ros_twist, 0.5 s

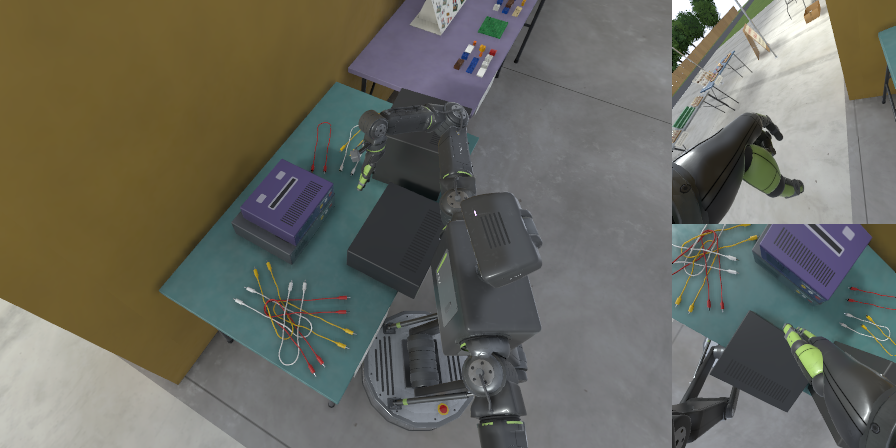R 223 -360 363, -61 45 -66, 56 -35 -75, 30, tips 56 104 74, 27 144 97, 4 154 101, -18 145 98, -40 122 85. L 403 503 426, 0 -2 -100, -100 -7 1, 45, tips 15 -4 125, 15 -83 118, 6 -44 74, -10 -40 67, -21 -39 60. Base. Camera 379 384 1391, 0 -51 -86, -100 0 0

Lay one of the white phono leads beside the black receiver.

right_twist: {linear: {x: 0.039, y: 0.056, z: 0.060}, angular: {x: -0.06, y: -0.63, z: 0.21}}
right_gripper: {position: 0.030}
right_thumb: {thumb_x: 0.000, thumb_y: 0.000, thumb_z: 0.000}
right_index: {index_x: 0.000, index_y: 0.000, index_z: 0.000}
right_middle: {middle_x: 0.000, middle_y: 0.000, middle_z: 0.000}
right_ring: {ring_x: 0.000, ring_y: 0.000, ring_z: 0.000}
right_little: {little_x: 0.000, little_y: 0.000, little_z: 0.000}
left_twist: {linear: {x: 0.063, y: -0.170, z: -0.152}, angular: {x: -0.05, y: 0.01, z: 0.17}}
left_gripper: {position: 0.020}
left_thumb: {thumb_x: 0.003, thumb_y: -0.037, thumb_z: -0.035}
left_index: {index_x: 0.004, index_y: 0.024, index_z: -0.005}
left_middle: {middle_x: 0.000, middle_y: 0.000, middle_z: 0.000}
left_ring: {ring_x: 0.000, ring_y: 0.000, ring_z: 0.000}
left_little: {little_x: 0.000, little_y: 0.000, little_z: 0.000}
cmd_vel: {linear: {x: 0.000, y: 0.000}, angular: {z: 0.000}}
